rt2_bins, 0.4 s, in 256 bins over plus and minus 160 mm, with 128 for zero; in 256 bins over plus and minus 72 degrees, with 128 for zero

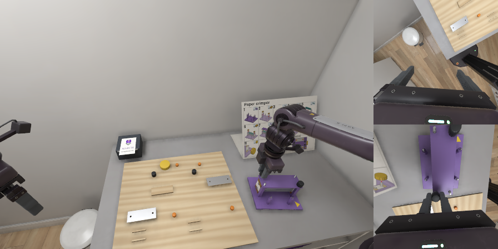R 439 -461 129, 0 0 -100, -96 27 0, 21. L 453 271 351, 0 0 -100, -71 -70 0, 110. Base. Camera 135 -27 739, 73 -25 -64, -32 -95 0

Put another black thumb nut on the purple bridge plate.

0 128 127 128 128 129 128 228 128 127 128 128 128 128 0 128 128 128
